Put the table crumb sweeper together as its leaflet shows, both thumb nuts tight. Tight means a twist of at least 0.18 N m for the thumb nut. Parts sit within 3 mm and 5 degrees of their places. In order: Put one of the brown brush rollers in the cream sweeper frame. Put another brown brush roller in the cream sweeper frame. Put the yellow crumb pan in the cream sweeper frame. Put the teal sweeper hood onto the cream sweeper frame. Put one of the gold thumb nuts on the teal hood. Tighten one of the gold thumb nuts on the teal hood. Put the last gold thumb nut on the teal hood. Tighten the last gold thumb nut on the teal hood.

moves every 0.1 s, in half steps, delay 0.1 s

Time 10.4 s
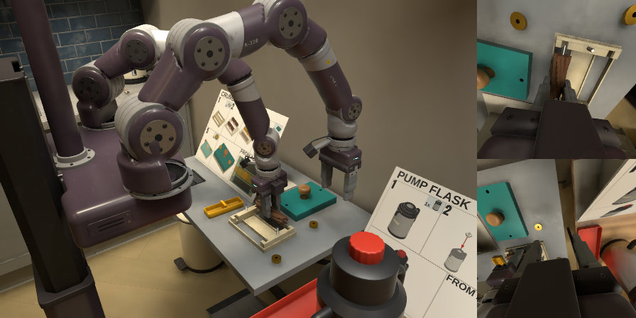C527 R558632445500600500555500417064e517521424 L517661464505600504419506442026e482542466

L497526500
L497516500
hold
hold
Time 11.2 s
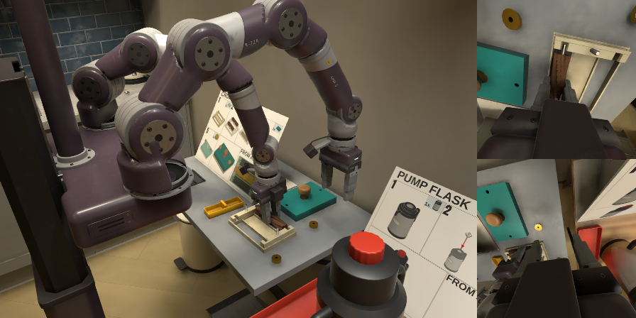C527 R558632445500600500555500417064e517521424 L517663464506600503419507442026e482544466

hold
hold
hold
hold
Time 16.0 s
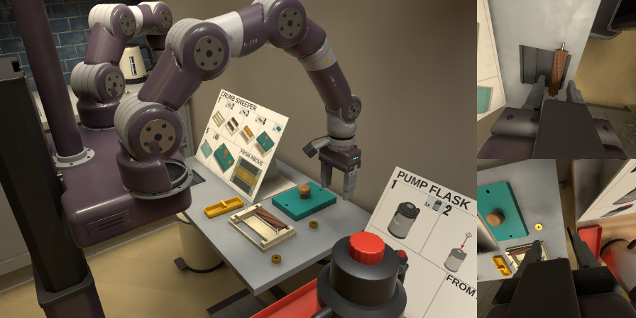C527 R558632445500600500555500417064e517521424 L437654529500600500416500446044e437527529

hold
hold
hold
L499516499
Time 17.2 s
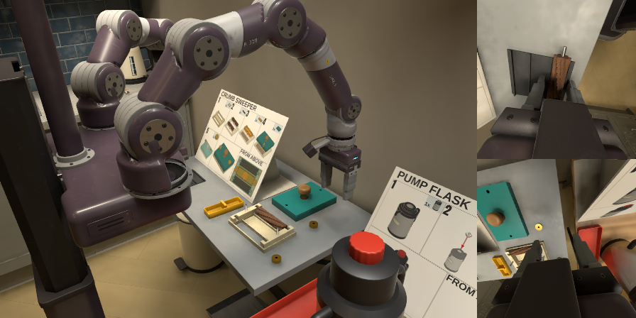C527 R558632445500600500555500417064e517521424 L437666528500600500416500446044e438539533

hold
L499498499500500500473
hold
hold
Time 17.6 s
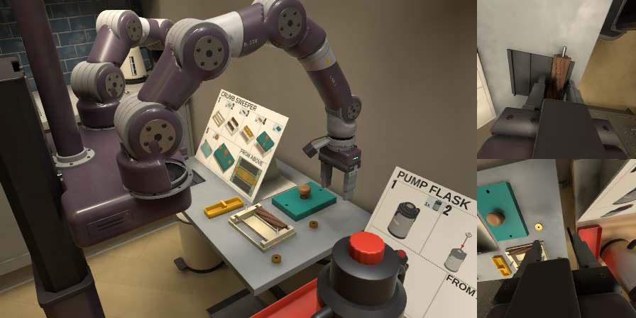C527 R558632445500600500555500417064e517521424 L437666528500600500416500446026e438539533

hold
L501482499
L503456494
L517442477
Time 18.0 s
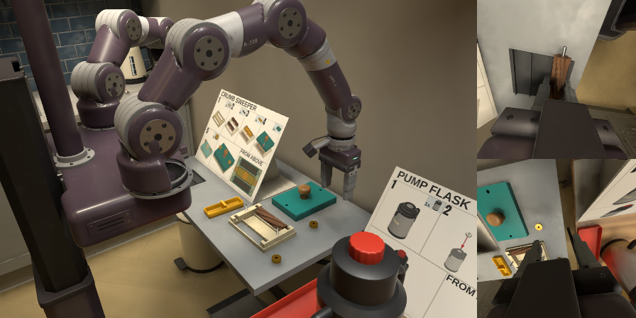C527 R558632445500600500555500417064e517521424 L437662528500600500416500446026e438535532

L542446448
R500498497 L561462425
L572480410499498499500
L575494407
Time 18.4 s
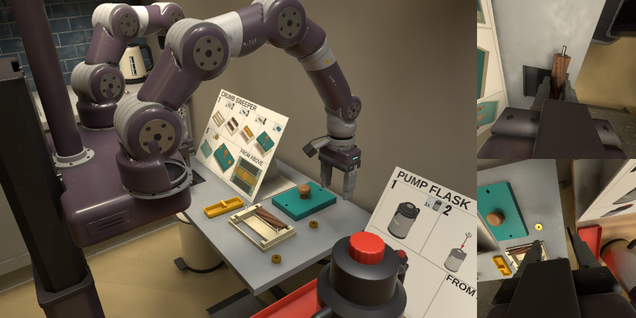C527 R558632445500600500555500417064e517521424 L448654515499600501416500446026e451527518

L576496405496498498500
L575496407496498498500
L575496407
L575496407
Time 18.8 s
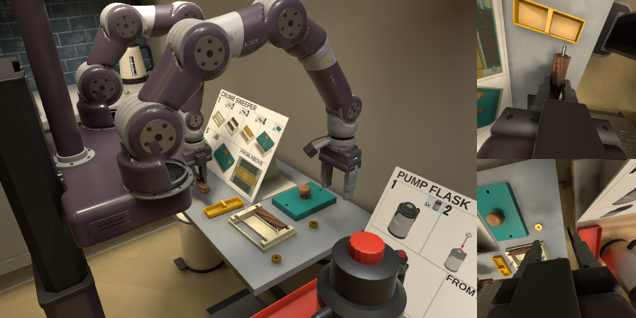C527 R558632445500600500555500417064e517521424 L464653496499600501417500444026e466526496

L576496408499498499500
Re500502500 L574496410e535500411
Re499502499 L572496412499498499500e533502421
L574496412497498500500e521504426
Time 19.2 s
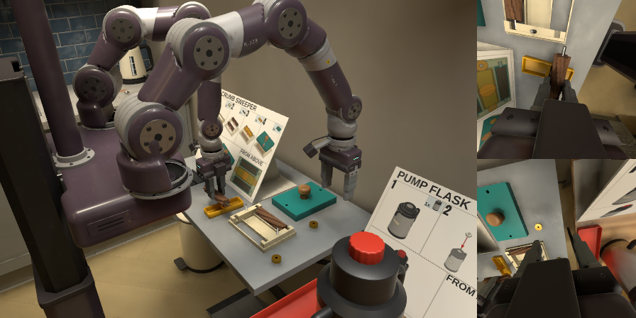C527 R558632445500600500555500417064e517521424 L480653477500600501418500443026e474526477

L576496411497498500500
L574494412
L566494421499498499500
L555496433
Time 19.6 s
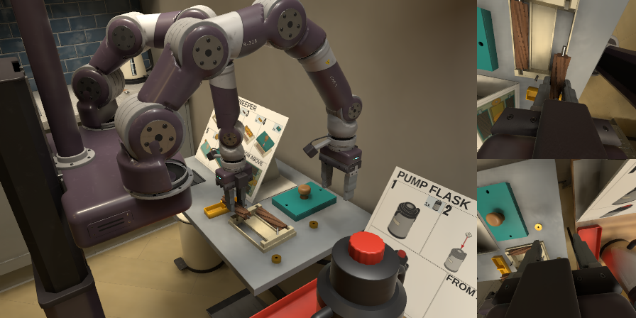C527 R558632445500600500555500417064e517522424 L493652462499600500418499443026e475527466

L542498448
L527498464
L512498484
hold
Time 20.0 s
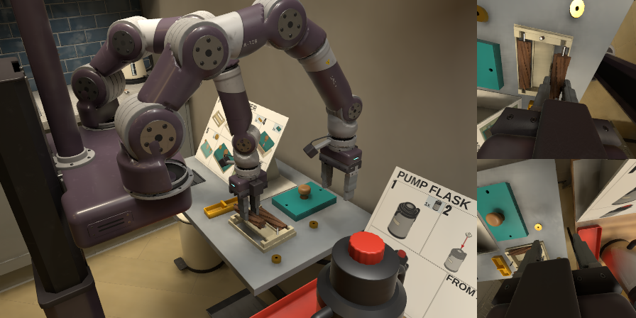C527 R558632445500600500555500417064e517522424 L501652452499600499419499442026e476530458

L497498500
hold
hold
hold
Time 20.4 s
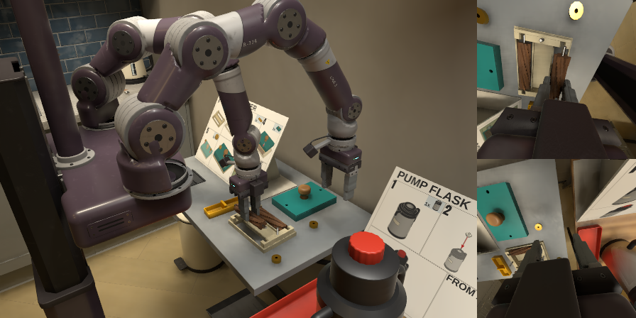C527 R558632445500600500555500417064e517522424 L501652452500600499419499442026e476530458

hold
L497498503
hold
hold
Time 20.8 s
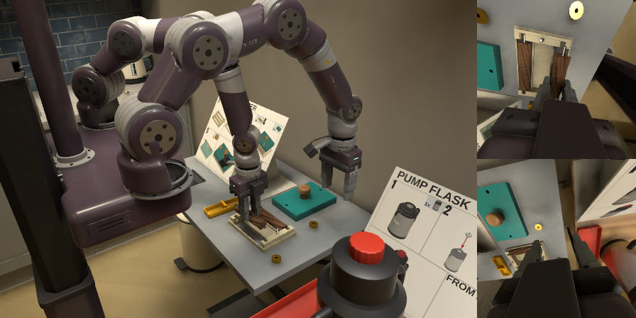C527 R558632445500600500555500417064e517522424 L501652452500600499419499442026e476530458

hold
L496518501495500507500
L496536501491500514500
L497542500
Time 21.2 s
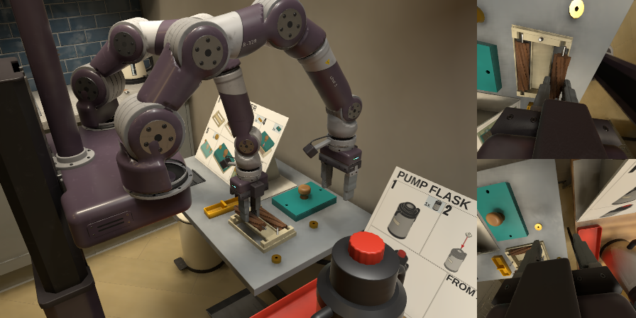C527 R558632445500600500555500417064e517522424 L501656452494600496419493442026e479534460

L500534500
L497524500499500499500
L496516501
L497514500
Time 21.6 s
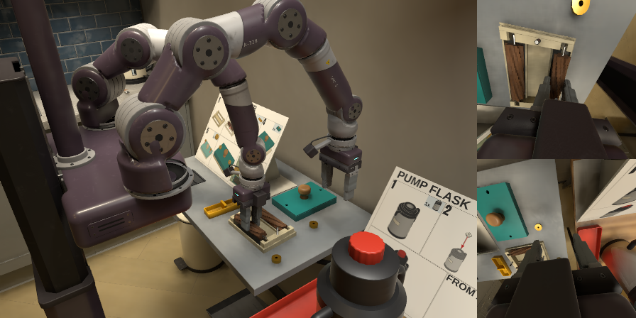C527 R558632445500600500555500417064e517521424 L501662452493600495419491442026e480540460

L499514501
L499512501
L497510500
L497506500
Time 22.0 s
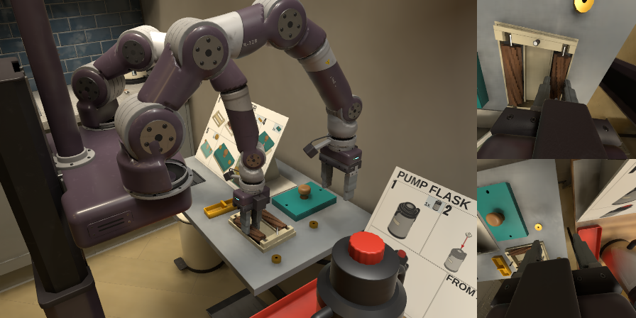C527 R558632445500600500555500417064e517522424 L501664452493600495419491442026e481542460

hold
hold
hold
L497504497503498503500
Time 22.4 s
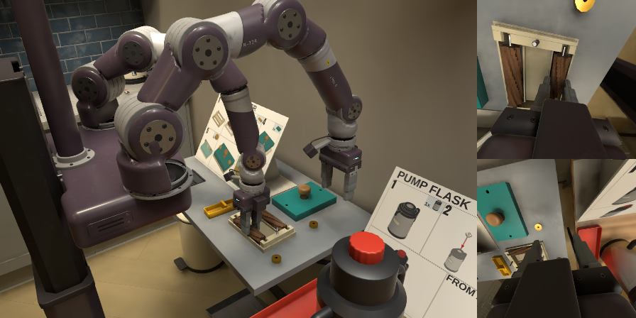C527 R558632445500600500555500417064e517522424 L501665452493600496419492442026e481542460

L499506499508498506500
L499504499507498505500
L496504501506500503500
hold
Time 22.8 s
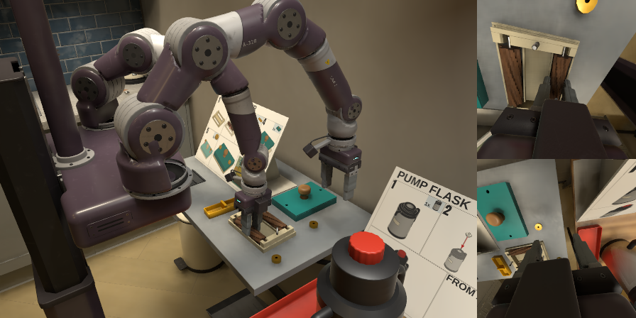C527 R558632445500600500555500417064e517522424 L501665452491600499420492441026e481543458

hold
L499498501500500500500
hold
hold
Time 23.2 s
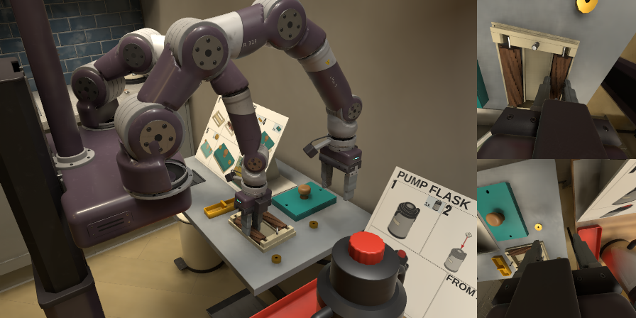C527 R558632445500600500555500417064e517522424 L501665452490600499419492441026e481543458

hold
L497498500500500500510
L497498500500500500508
hold
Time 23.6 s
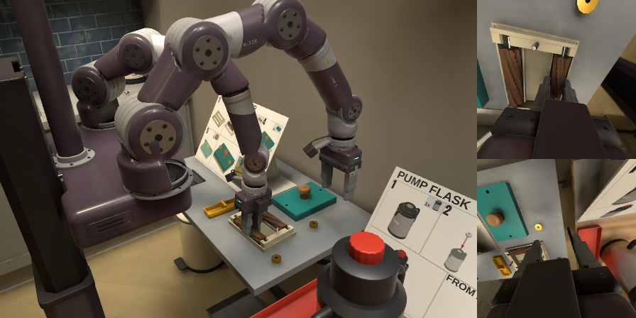C527 R558632445500600500555500417064e517522424 L501665452490600499419492441026e481543458

hold
hold
hold
hold
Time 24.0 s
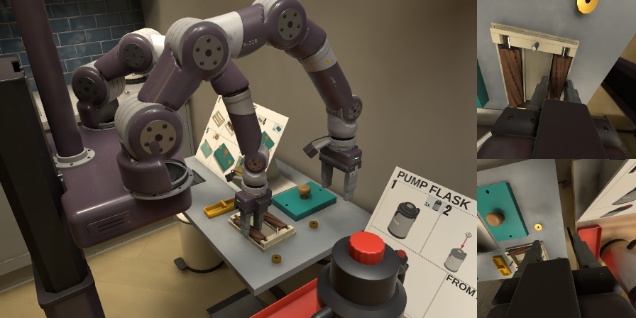C527 R558632445500600500555500417064e517522424 L501665452490600499419492441034e481543458

L496482501501500501500
L494462503
L485444516
L472436534501502499500
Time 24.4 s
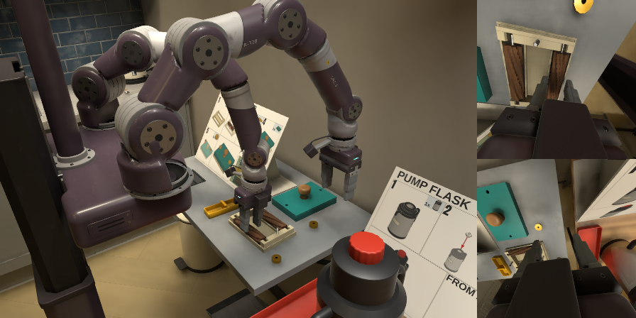C527 R558632445500600500555500417064e517522424 L501660452490599500419492441034e481540458

L454454559501506499500
L439484578501510499500
L437502585502510496500
L444506584500510494500
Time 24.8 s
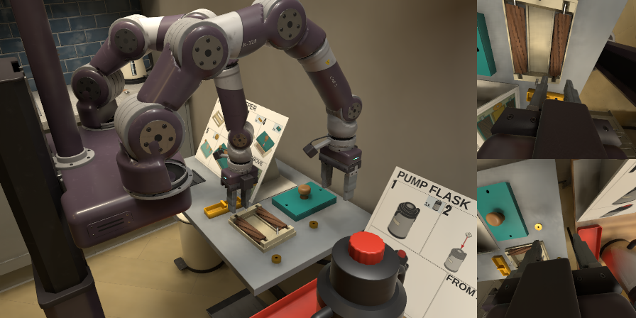C527 R558632445500600500555500417064e517522424 L490653467492600501416494446034e476529468

L454506575499510493500
L462506565499508493500
L471504551500506494500
L477502540502504496500
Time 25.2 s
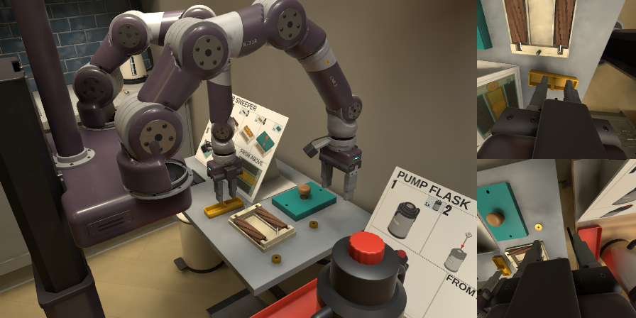C527 R558632445500600500555500417064e517522424 L482654481497600500413498451034e475528480

L488500525
hold
hold
hold
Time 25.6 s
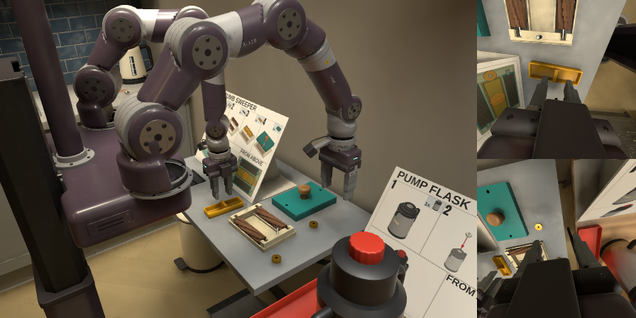C527 R558632445500600500555500417064e517522424 L480655484499600501413499452034e471528483

hold
hold
hold
L499514501500502497500
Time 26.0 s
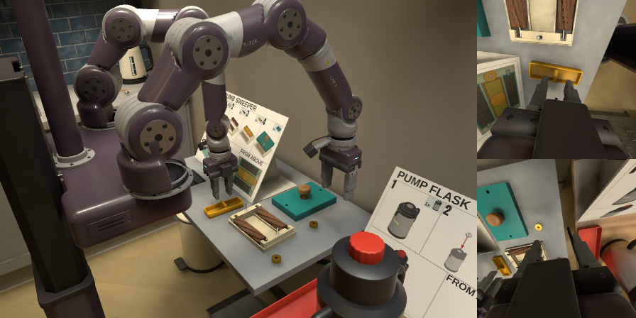C527 R558632445500600500555500417064e517522424 L480655484498600501413499452034e471529482

L500532503499502496500
L500542503
L499544501
L499536501
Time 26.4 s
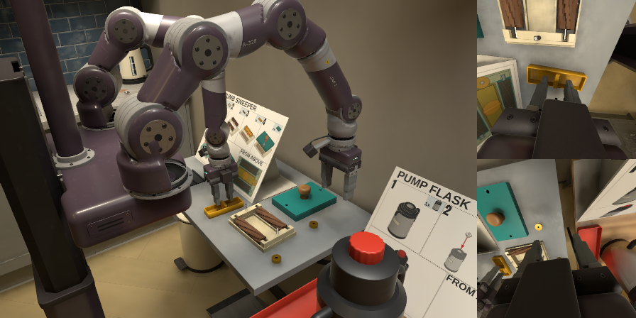C527 R558632445500600500555500417064e517522424 L481663485500600500412500452034e471537483

L497526500500500497500
hold
L499502499
hold
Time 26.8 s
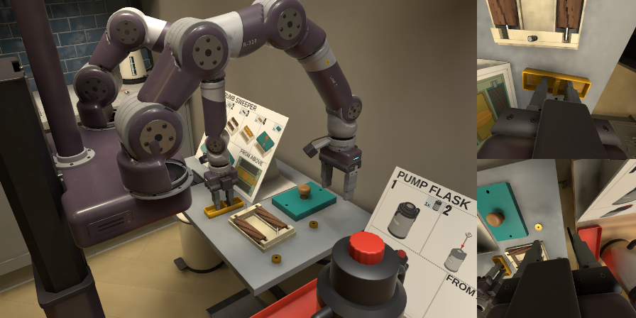C527 R558632445500600500555500417064e517522424 L481666484501600500412501452034e471540483

hold
L497500500500500500466
hold
hold
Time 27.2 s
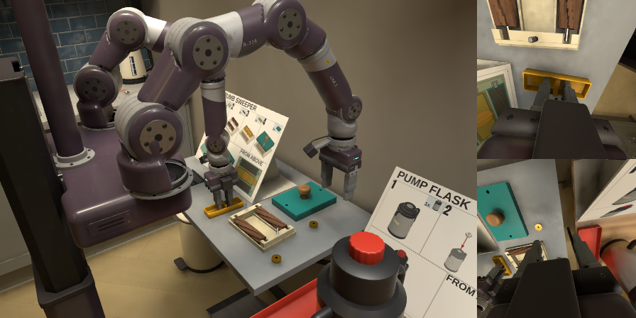C527 R558632445500600500555500417064e517522424 L481667484501600500412501452011e471540483

hold
L497494500
L499472499
L502446496500498500500
